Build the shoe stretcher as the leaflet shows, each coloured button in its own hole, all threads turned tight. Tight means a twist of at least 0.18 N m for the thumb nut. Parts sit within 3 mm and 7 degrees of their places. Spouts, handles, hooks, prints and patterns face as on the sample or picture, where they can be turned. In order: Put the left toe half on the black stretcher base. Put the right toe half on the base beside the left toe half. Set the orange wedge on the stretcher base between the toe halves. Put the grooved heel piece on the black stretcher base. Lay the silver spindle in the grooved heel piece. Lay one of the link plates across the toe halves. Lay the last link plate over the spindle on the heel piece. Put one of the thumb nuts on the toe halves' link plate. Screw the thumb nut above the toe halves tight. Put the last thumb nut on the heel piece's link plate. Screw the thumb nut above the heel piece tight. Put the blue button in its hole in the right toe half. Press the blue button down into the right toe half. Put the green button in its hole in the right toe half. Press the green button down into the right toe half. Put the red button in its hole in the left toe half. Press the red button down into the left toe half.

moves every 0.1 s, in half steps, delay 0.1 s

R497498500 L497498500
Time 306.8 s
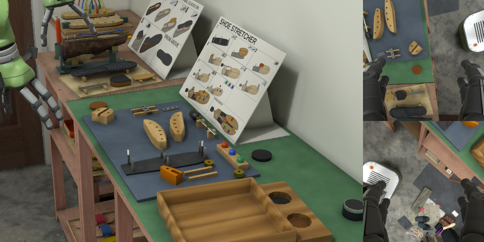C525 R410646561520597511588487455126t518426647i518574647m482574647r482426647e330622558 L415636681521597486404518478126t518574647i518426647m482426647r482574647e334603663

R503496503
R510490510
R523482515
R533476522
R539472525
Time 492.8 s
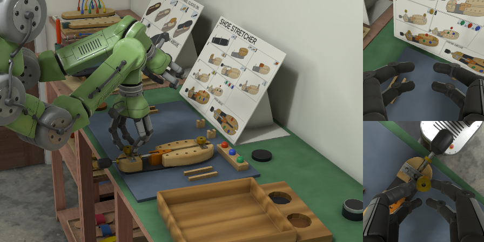C525 R466689609500600500422500563021t518482647i518519646m482508642r482493642e422647549 L491671682545574549574500433027t518522630i518479630m482478631r482522631e390643631

R504498486500596500500
R503498485500598500500i500486495m500499500r500501500
R501500486500596500500t501510497i500488496m500502501r500498501
R500500487500590500500t501508498i500491498m500504502r500496502
R498500491498558501500t501507498i499493498m500506502r500494502
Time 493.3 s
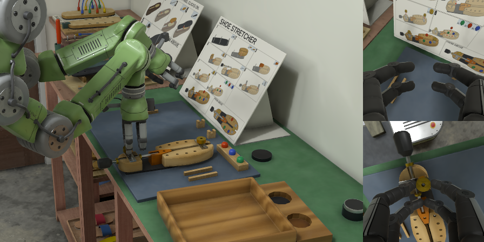C525 R467688606500600500491500600021t517482647i518519646m482507643r482493642e422650548 L490671682545574550574500433027t518522630i518479630m482478631r482522631e390643631

Rt501505498i499495499m500506502r500494502e497490497
Ri499496499m500506502r500495502
Rt501504498i499497499m500505501r500496501
R497498500500504500500t501506498i499494498m500501500r500499500
R496498495500530500500t500510497i499490497m500495498r500505498
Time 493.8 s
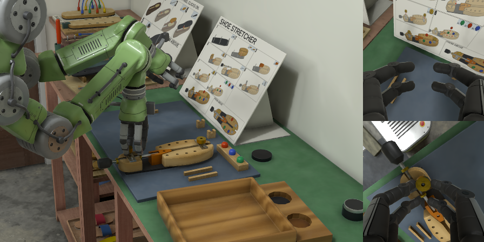C525 R467689605500600500516500599022t518481647i518519647m482516645r482486645e421650548 L491671682545574550574500433027t518522630i518479630m482478631r482522631e390643631

R495498491502552499500t500513496i499485495m500490497r500510497
R495498494502540499500t500513495i499484494m500490496r500510496
Ri499485495m500494498r500506498
Rt501509496i499488496m500501500r500499500
R500500500t501507498i499491497m500504502r500495502
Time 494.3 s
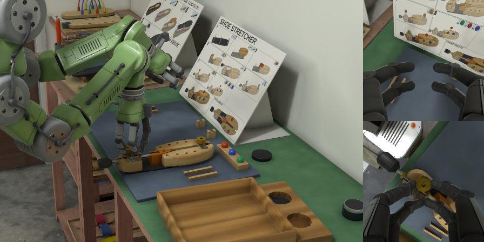C525 R466688604500600500541500591021t518482647i518519647m482507642r482494642e421652547 L490671682545574550574500433027t518522630i518479630m482478631r482522631e390643631

Rt501506498i499493498m500506502r500494502
Rt500504499i499495499m500504502r500496502
Rt500502500i500498500m500499500r500501500e499480498
Rt499500500i500501500m500497499r500504499e499480498
Rt500499499m500498498r500503498
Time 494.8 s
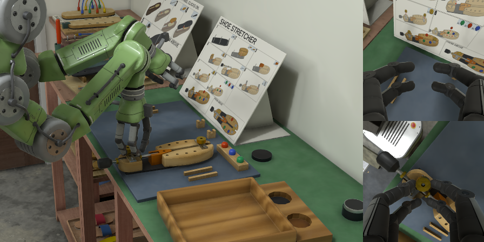C525 R467689604500600500541500591023t518481648i518520647m482511644r482489644e421651547 L490671682545574550574500433027t518522630i518479630m482478631r482522631e390643631

Rt500499499i500502500m500500499r500500499
R499500498500500500500t500498500i500503500m500502500r500498500
Rt500495500i500506500m500508501r500491501
R497498500t500494500m500512503r500487503
Rt500496500i500503500m500512503r500487503
